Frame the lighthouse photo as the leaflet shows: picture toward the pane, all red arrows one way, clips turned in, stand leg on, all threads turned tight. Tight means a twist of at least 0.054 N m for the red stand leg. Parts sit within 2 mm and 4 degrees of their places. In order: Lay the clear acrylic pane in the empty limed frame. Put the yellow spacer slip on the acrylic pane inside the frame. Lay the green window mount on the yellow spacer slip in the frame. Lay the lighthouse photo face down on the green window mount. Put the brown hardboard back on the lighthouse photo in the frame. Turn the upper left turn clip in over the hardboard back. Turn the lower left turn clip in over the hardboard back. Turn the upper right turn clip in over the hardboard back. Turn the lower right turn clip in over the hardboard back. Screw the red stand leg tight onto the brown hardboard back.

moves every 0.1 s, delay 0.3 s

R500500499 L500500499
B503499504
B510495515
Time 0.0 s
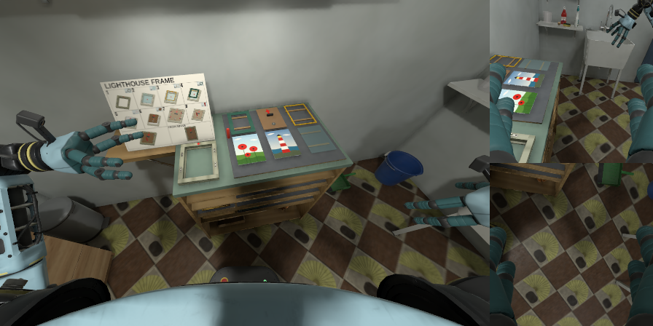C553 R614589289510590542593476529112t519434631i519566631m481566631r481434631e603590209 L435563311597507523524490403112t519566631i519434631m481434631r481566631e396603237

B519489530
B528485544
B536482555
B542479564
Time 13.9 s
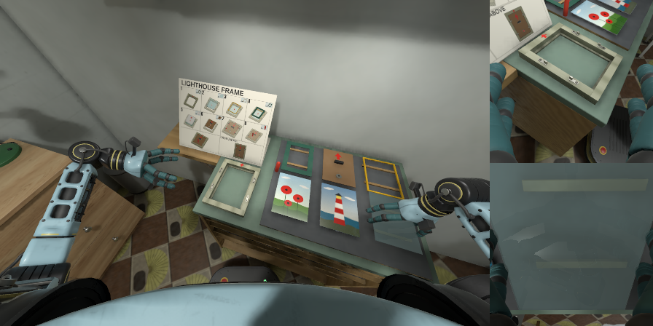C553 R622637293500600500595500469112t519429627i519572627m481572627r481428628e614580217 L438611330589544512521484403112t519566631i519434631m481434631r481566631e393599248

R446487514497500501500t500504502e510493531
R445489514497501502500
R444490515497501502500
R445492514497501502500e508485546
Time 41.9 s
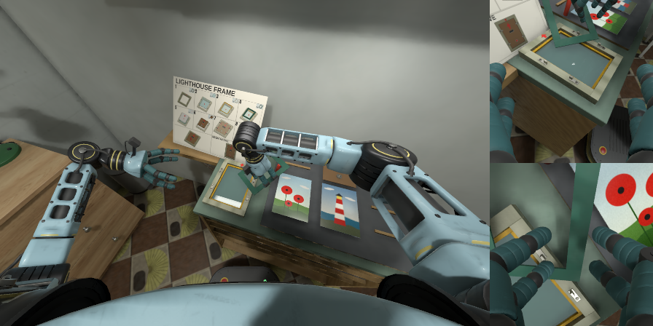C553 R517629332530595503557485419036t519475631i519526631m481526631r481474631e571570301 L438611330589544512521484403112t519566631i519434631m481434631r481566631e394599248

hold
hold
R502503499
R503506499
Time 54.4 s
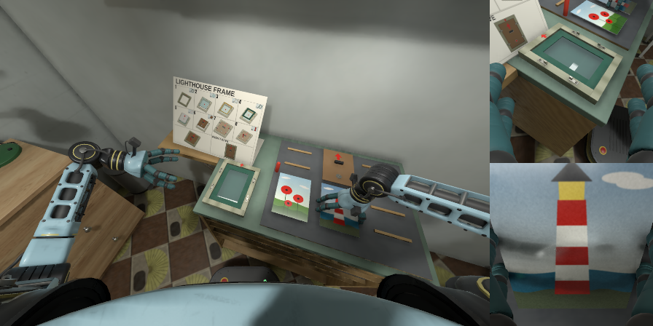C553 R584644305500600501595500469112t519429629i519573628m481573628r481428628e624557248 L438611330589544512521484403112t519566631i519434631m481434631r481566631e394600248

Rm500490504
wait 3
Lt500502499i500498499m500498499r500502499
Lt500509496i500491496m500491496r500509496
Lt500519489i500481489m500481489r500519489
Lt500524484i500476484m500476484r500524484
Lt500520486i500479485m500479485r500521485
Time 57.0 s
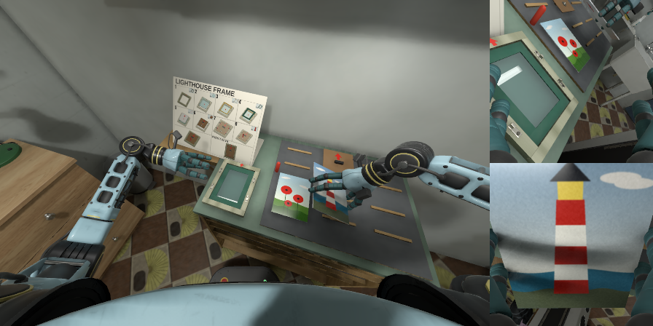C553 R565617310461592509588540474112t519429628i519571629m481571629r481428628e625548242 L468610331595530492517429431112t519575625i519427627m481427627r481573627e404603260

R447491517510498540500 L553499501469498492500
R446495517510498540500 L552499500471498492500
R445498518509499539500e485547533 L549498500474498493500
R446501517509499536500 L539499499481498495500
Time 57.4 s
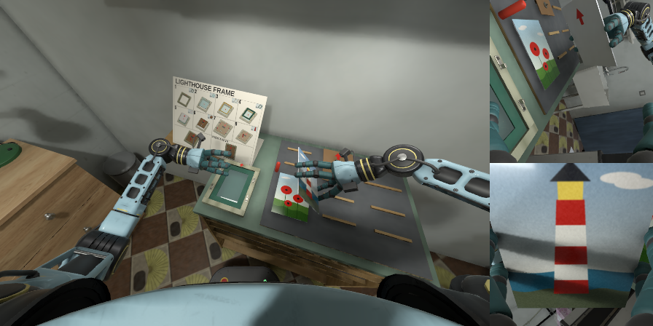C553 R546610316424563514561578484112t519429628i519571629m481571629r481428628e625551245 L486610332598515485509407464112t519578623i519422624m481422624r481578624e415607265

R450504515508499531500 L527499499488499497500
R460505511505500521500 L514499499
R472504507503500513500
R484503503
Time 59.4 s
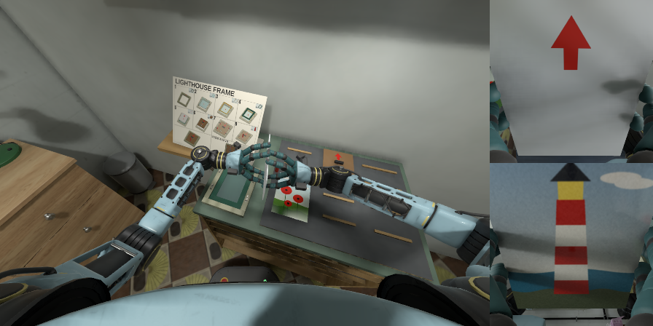C553 R516609326401500516500600500112t519429628i519571629m481571628r481428628e613579261 L516609331599499485500400501112t519578623i519422624m481422624r481578624e431609268

L499499499t500501498i500504501m500504501r500497500
Lt500500499i500507502m500507502r500495501
Lt500497501i500509504m500509504r500492503
Lt500496502
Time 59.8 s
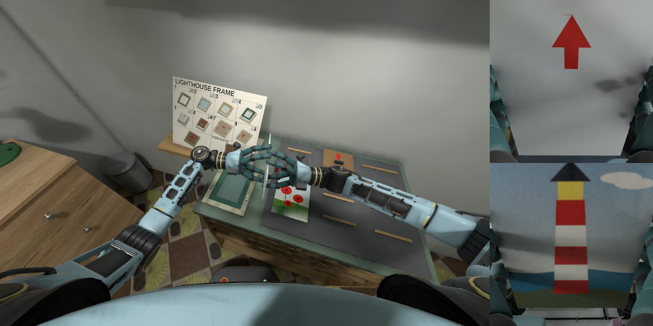C553 R516609326401500516500600500112t519429628i519571629m481571628r481428628e613579261 L516609331599499485500400501112t519572628i519427627m481427627r481572628e431609268

Li500507503m500507503
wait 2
Rt500503502i500496502m500496502r500504502
Rt500501500i500501500m500501500r500501500
Rt500498499i500502499m500502499r500498499
Rt500496497i500504497m500504497r500496497
Rt500494496i500507495m500506496r500494496
Rt500495496i500506496r500494496
Rt500497498i500503497m500503498r500497498
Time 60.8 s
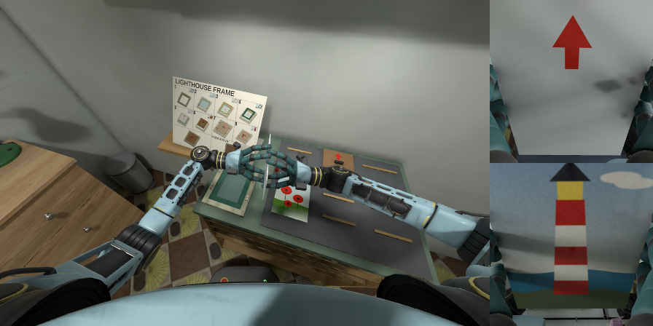C553 R516609326401500516500600500112t519427627i519573628m481573628r481427627e613579261 L516609331599499485500400501112t519571627i519429628m481428627r481571627e431609268

Ri500501499
hold
hold
R506499498t500501500 L493500500501500501500
R514499498501499499500 L487500501502500504500
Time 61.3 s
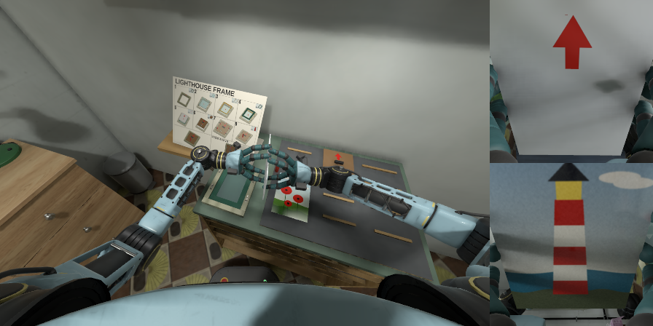C553 R516609326401500516500600500112t519421623i519578624m481578624r481422623e613579261 L516609331599499485500400501112t519572627i519429628m481429628r481571627e431609268

R530499498503497496500 L477502502504500512500
R544498500505494492500t500505504i500494504m500494504r500506504 L471504502507500520500e474492506
R559497505509489485500t500510506i500488507m500488507r500512507 L469507503510500528500
R569496511514483478500t500511507i500488507m500488507r500512507 L471508503512501533500
R574496518518477471500t500512504i500488505m500488504r500511505 L474509502513501537500
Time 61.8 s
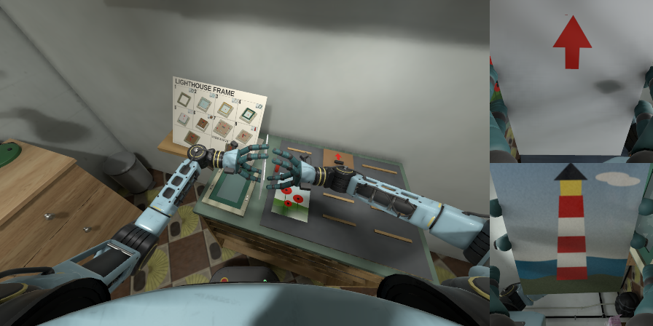C553 R521609325401501515501600501112t519422624i519579623m481578624r481422623e615577259 L512609331599505485505400499112t519572627i519429628m481429628r481571627e428609268

R574496523520474466500t500510502i500489502m500489502r500511502 L477510501513501538500
R571497526522472463500t500513501i500488501m500487501r500512501e489485535 L480511501513500538500
R567499528523471461500t500512500i500488500m500488500r500512500e486482537 L482512501513500538500
R564501529523471460500t500512500i500488500m500489500r500512500 L484513500513500538500
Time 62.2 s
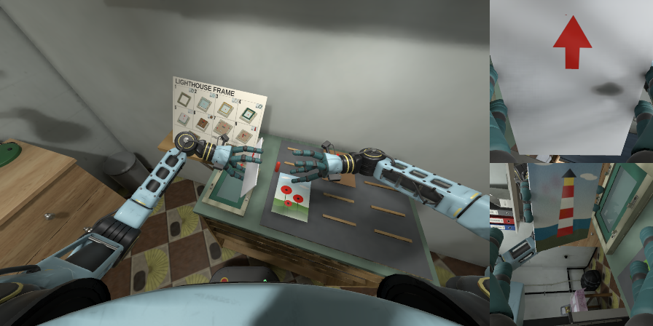C553 R543608328403523499522596518112t519434630i519567630m481566631r481433630e618569260 L502613333590542488541410486112t519572627i519429628m481429628r481571627e417603273

R561504529523471460500t500511500i500489500m500490500r500512500 L484515500513501538500
R559508530523471460500t500512500i500488500m500489500r500512500 L485517500513501538500i500505503m500506503r500492504e511485521
R557513530523471460500t500512500i500488500m500489500r500512500 L486519500513501537500
R557521531523472461500t500512500i500489500m500489500r500512500 L487522499512500535500
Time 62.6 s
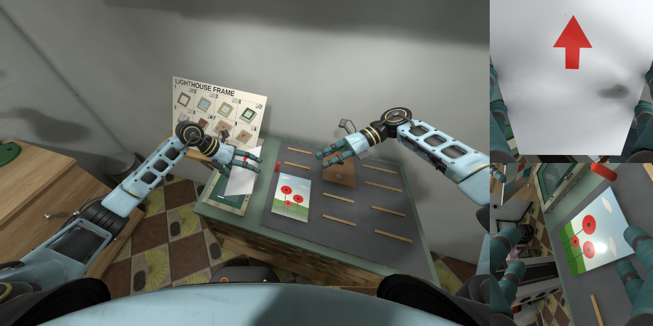C553 R568609337425564482547570553088t519449631i519553631m481552631r481447631e614563271 L495618333561579498576440474112t519572627i519429628m481429628r481571627e412595279

R555529530522473464500t500512500i500488500m500489500r500512500 L488523499511500530500i500506502
R547536525518478471500t500512500i500488500m500489500r500512500 L489522499508500522500
R537538519513484478500t500511500i500488500m500488500r500512500 L492518499504501513500
R524533512508491486500t500505500i500489500m500488500r500511500 L495511499
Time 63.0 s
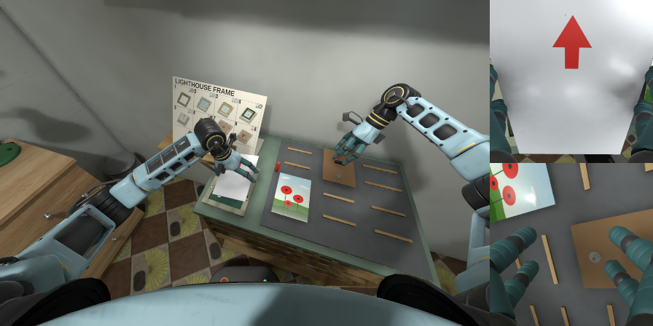C553 R589615348468594485547529583060t519463631i519540631m481540632r481461631e610559279 L490625334522597512593483467112t519571627i519428628m481428628r481571628e416591286

R514524507t500504500i500494500m500494500r500506500 L497505499
R506513502i500498499m500497499r500502499
R502506500t500506499i500493498m500493498r500507498 L499500498500500500500
R500501499501499499500t500501500i500498500m500498500r500501500
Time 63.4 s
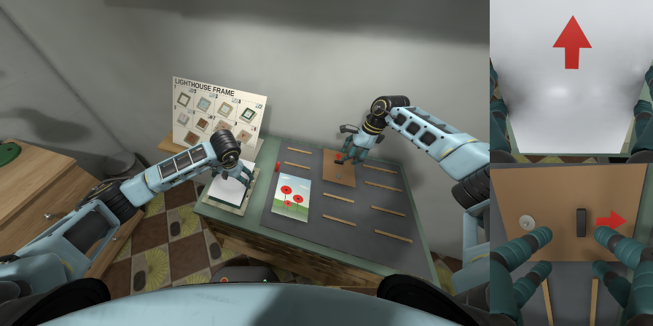C553 R604628356497600498532503595034t519476631i519527631m481527632r481474631e608561281 L486632334502598519594505466112t519571627i519429628m481428628r481571628e418590288

Rt500499500m500499500
L499499499
hold
hold
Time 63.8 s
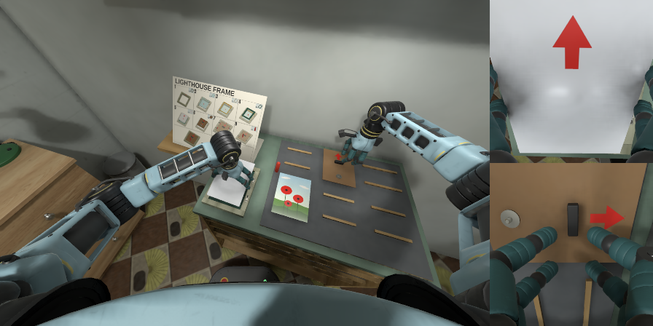C553 R606631356500600499531501595024t519480631i519521630m481521631r481479630e607562281 L486633334501598519594505466112t519571627i519429628m481428628r481571628e418590288

R498498499
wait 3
L499504499
L500509500499500501500
L500513500498499501500
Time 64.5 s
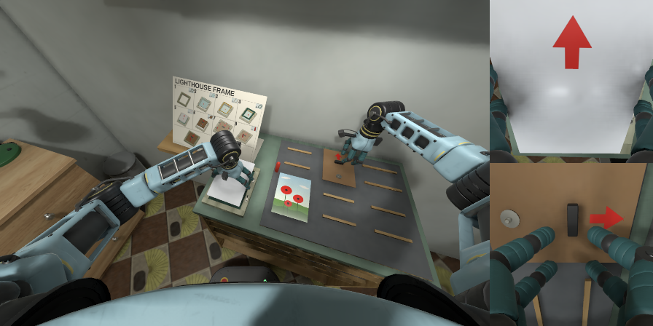C553 R606631357500600500530500595028t519478631i519522631m481522631r481478631e607562281 L486633334501598519594505466112t519571627i519429628m481428628r481571628e418590288

L500513500498499501500
L499510499
L499507498499500500500t500496502r500493503
L500504497
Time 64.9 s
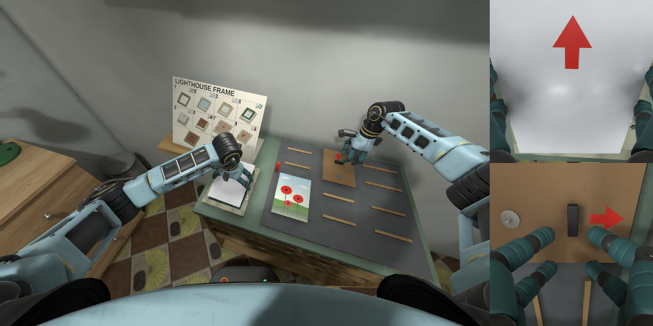C553 R606631357500600500530500595028t519478631i519522631m481522631r481478631e607562281 L486636334500599517594506467112t519571627i519429628m481428628r481571628e419590288

L500502496
L500501495
L500500495
L499501497500500498500
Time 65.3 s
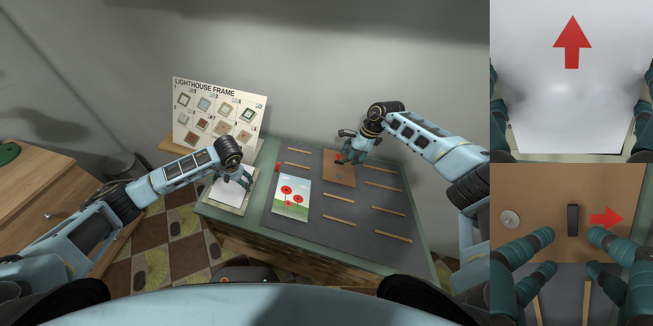C553 R606631357500600500530500595028t519478631i519522631m481522631r481478631e607562281 L486639334500599516594505467112t519571628i519429628m481428628r481571628e420591287

L499502498499500497500
L498502499499500496500
L498502500499500496500t500498501i500505502m500505502r500495502
L498501500499500497500t500499501i500502501m500502501r500498501
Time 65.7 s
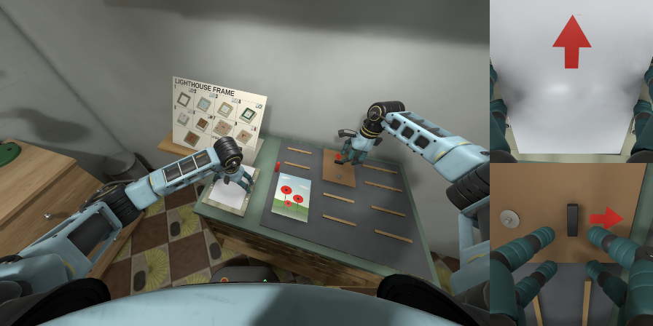C553 R606631356500600500530500595028t519478631i519522631m481522631r481478631e607562281 L486639333501599516594504467112t519571628i519428628m481428628r481571628e420591287

Lt500501499i500499499m500499499r500501499
Lt500503498i500496498m500497498r500503498
Lt500504497i500496497m500496497r500504497
Lt500503498i500497498m500496497r500505497
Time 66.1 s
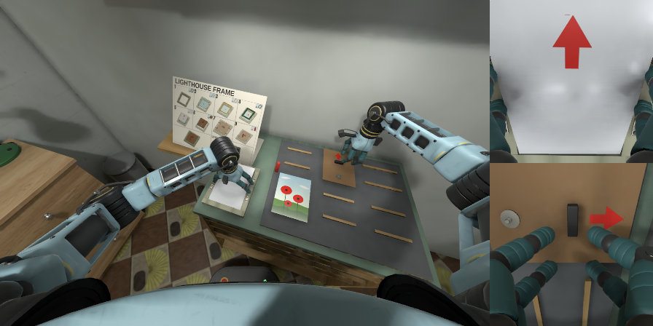C553 R606631357500600500530500595028t519478631i519522631m481522631r481478631e607562281 L486640333505599514594500467112t519572628i519428627m481428628r481571628e418592286

Lt500502499i500498499
Lt500502499i500498499m500498499
hold
hold
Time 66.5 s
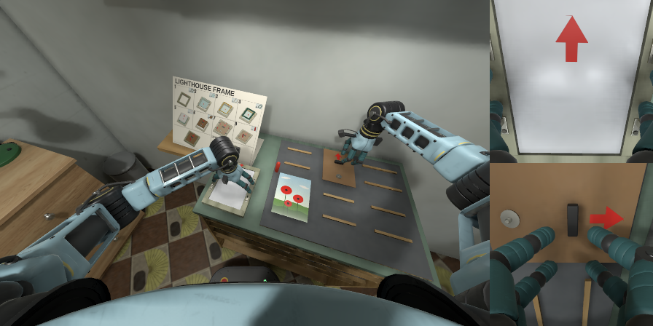C553 R606631357500600500530500595028t519478631i519522631m481522631r481478631e607562281 L486640333505599514594500467112t519575625i519424625m481424625r481575625e418592286

R499505499 L498494499501501499500t500512493i500488493m500489493r500512493
R499511499501501500500 L495489498502503498500m500489493
R499516499 L486482498505507493500r500510493
R499517499 L475478497508512487500e458496479
R498515499 L463476496511518481500t500501499i500498498e440492465
R498512499t500505500i500495500m500495500r500505500 L455477495514523477500e431485452
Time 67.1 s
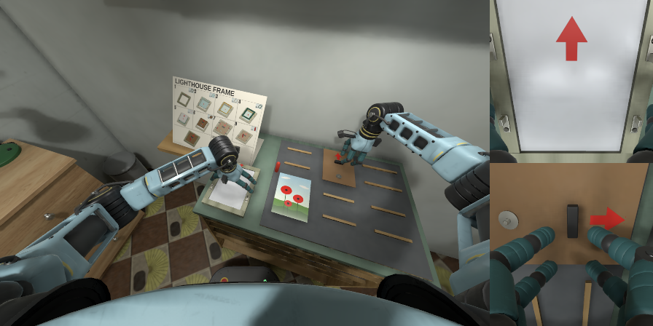C553 R606633357500600500531500595028t519478631i519522631m481522631r481478631e607563281 L486638333506599515594499465112t519585620i519416620m481416620r481584621e417592286

L451479494516526475500
R499503498t500505500i500495500m500495500r500505500 L449481495517527474500
Rt500505500i500495500m500495500r500505500 L448482495517526474500
R500500499t500505500i500495500m500495500r500505500 L447482497517526474500
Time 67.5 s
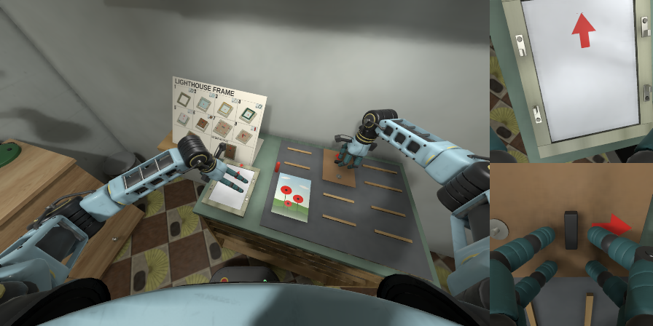C553 R606639357500600500531500595026t519479631i519521631m481521631r481478631e606565282 L476631332529593523584487448112t519589617i519411617m481412618r481588618e398589275

Rt500505500i500495500m500495500r500505500 L445481498518525473500
Rt500505500i500495500m500495500r500505500 L445478500518524474500
Rt500505500i500497500m500495500r500505500 L449475500516521476500
Rt500500499i500500499m500495500r500505500 L457473499513517480500
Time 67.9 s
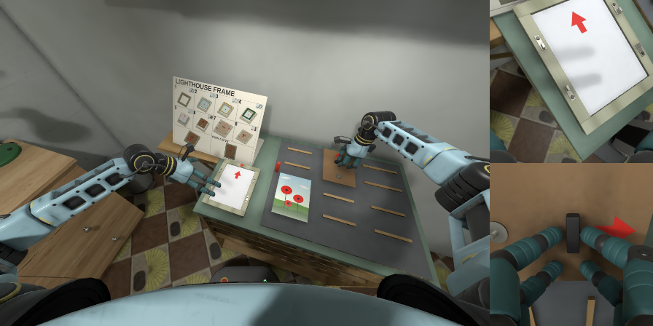C553 R606640357500600500531500595013t519486631i519515631m481515631r481485631e606565282 L460624331562575523556478420112t519588617i519412617m481412618r481587618e379577257

Ri500500499m500495500r500505500 L470476499508511487500
Rt500499499m500495500r500505500 L482482499504506493500
Rt500504499i500494498m500497498r500504498 L492489499502503497500
Rt500510497i500486495m500489494r500512494
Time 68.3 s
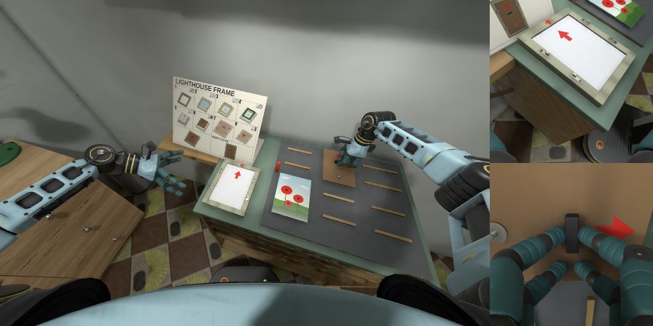C553 R606640357500600500531500595009t519488632i519514632m481510631r481490631e606565282 L443616330585550516528482405112t519588617i519412617m481412618r481587618e376573249

Rt500515493i500477489m500481488r500519488
Rt500516492i500476487m500479487r500521487
Rm500480488
hold
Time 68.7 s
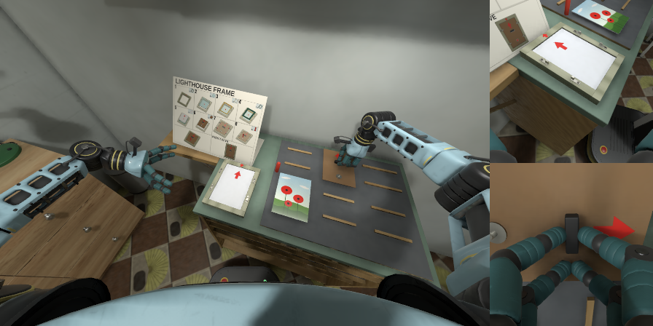C553 R606640357500600500531500595008t519489631i519513631m481506630r481494631e606565282 L438611330589544513521485403112t519588617i519412617m481412618r481587618e375573249

hold
R501499499
hold
hold
hold
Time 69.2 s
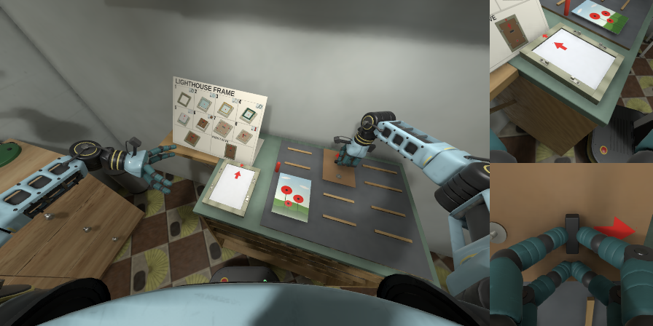C553 R606640357500600500531500595006t519490630i519512631m481505630r481495630e606565282 L438611330589544512521485403112t519588617i519412617m481412618r481587618e375573249

R497494496
R493487492
R485476486
R477467480
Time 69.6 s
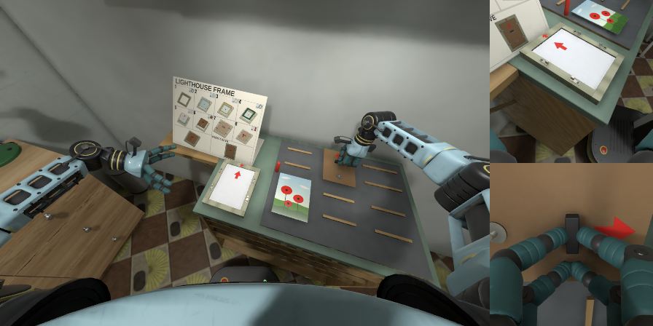C553 R606640357500600500531500595006t519490630i519512631m481505630r481495630e606565282 L438611330589544512521485403112t519588617i519412617m481412618r481587618e375573249

R465461476
R456460474500501500500
R449464474
R444468475
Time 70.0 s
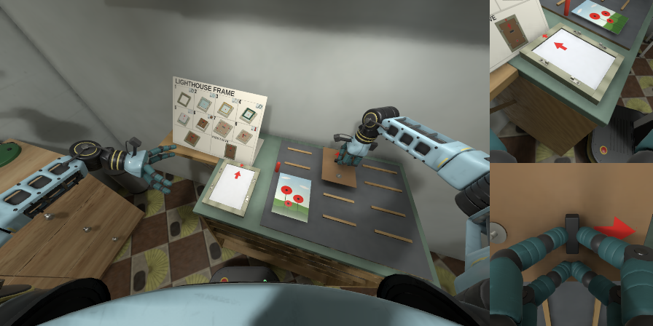C553 R601632352500600501531499595006t519490630i519512631m481505630r481495630e610562278 L438611330589544512521485403112t519588617i519412617m481412618r481587618e375573249

R441473477499500499500
R438477478500500499500
R436481480
R435485481500501499500e484499522
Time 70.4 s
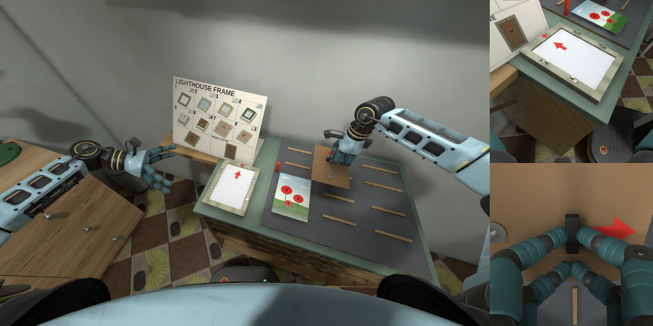C553 R583619344501600502532498595006t519490630i519512631m481505630r481495630e614559273 L438611330589544512521485403112t519588617i519412617m481412618r481587618e376573249

R433489482
R433492484500501499500
R433495485
R433498487501500499500
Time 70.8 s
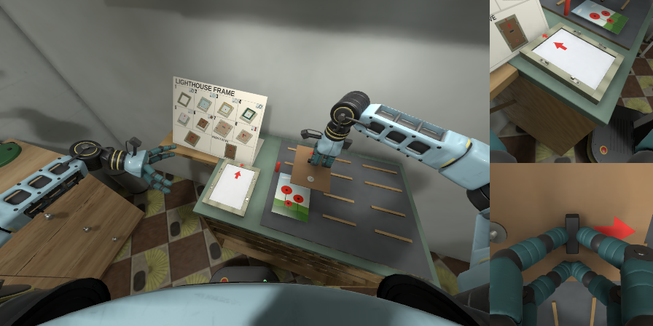C553 R561613338503600502532497595006t519490630i519512631m481505630r481495630e611558278 L438611330589544512521485403112t519588617i519412617m481412618r481587618e376573249

R433501488
R432505489501500499500
R433509491
R434514494501501500500
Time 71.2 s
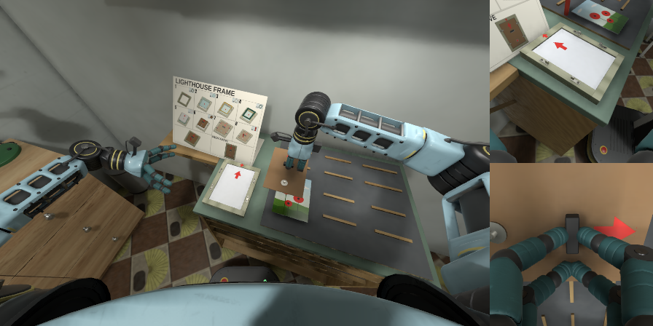C553 R538612333505600503533496594006t519490630i519512631m481505630r481495630e601559289 L438611330589544512521485403112t519588617i519412617m481412618r481587618e376573249

R436519498501501500500
R439525501
R447530506502500500500
R457533509
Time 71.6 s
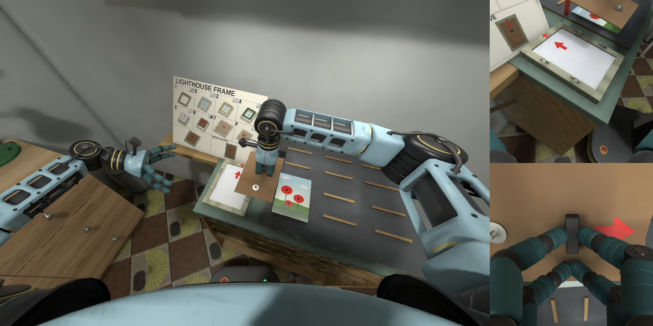C553 R514615331507600503534495594006t519490630i519512631m481505630r481495630e584562299 L438611330589544512521485403112t519588617i519412617m481412618r481587618e376573249

R471529510
R484522508
R494512505
hold
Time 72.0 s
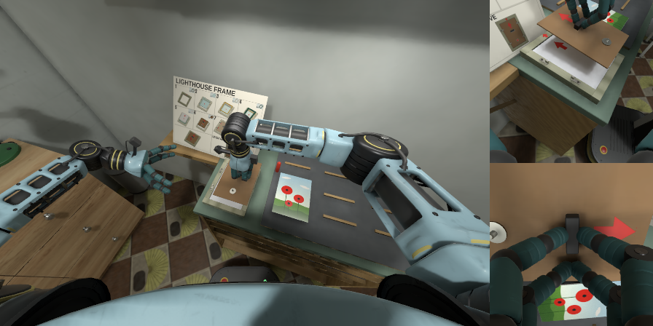C553 R496626333508600504534494594006t519490630i519512631m481505630r481495630e565566303 L439611330589544512521485403112t519588617i519412617m481412618r481587618e376573249

hold
R502500500
hold
hold
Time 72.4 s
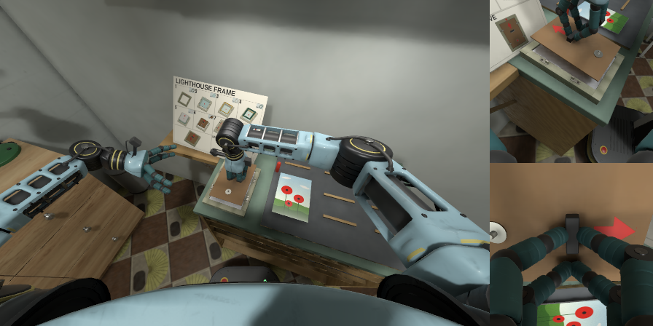C553 R493630335508600505534493594006t519490630i519512631m481505630r481495630e559568303 L439611330589544512521485403112t519588617i519412617m481412618r481587618e376573249

R501504499
R501509499500500499500
R500513498
R500513498
R499510498
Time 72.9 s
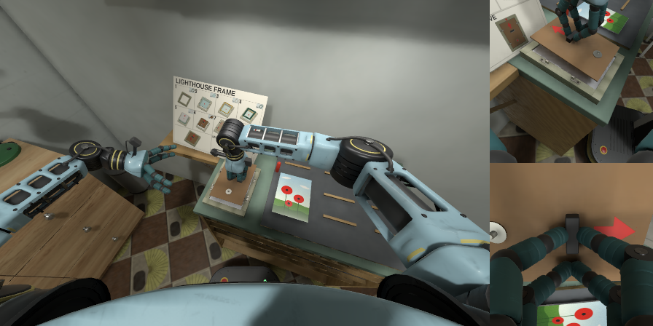C553 R493631335507600505534493594006t519490630i519512631m481505630r481495630e559568303 L439611330589544512521485403112t519588617i519412617m481412618r481587618e376573249

R499506498
R498503497
R498501497
R499501498500500501500
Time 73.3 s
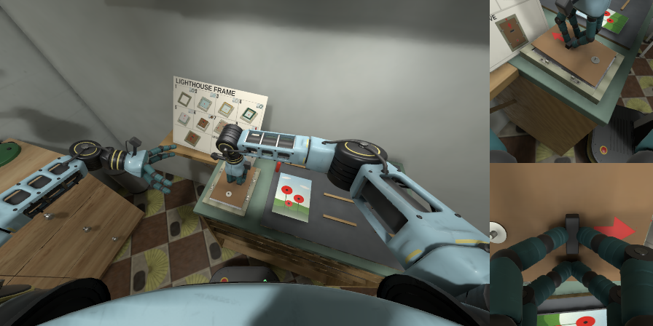C553 R493636335509600505534493594006t519490630i519512631m481505630r481495630e558570302 L439611330589544512521485403112t519588617i519412617m481412618r481587618e376573249

R500503499499500503500
R501504499498500504500
R502505499498500505500
R503505499498500504500
